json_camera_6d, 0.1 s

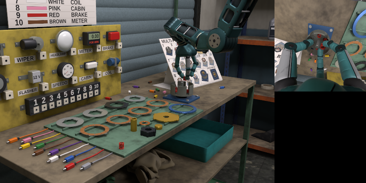R 230 -77 1412, 6 95 30, -85 21 -49, 26, tips 0 -31 152, 15 9 155, -14 8 155. Base. Camera 414, 1 -97 -26
{"arm": {"position": [0.230, -0.077, 1.412], "rotation": [0.527, 0.227, -0.819, -0.848, 0.209, -0.488], "gripper": 0.026, "thumb": [0.000, -0.031, 0.152], "index": [0.015, 0.009, 0.155], "middle": [-0.014, 0.008, 0.155]}, "base": [0.000, 0.000, 0.000]}

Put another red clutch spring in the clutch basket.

{"arm": {"position": [0.248, -0.079, 1.443], "rotation": [0.428, 0.247, -0.869, -0.902, 0.186, -0.390], "gripper": 0.011, "thumb": [0.000, -0.031, 0.152], "index": [0.012, 0.007, 0.154], "middle": [-0.012, 0.007, 0.153]}, "base": [0.000, 0.000, 0.000]}
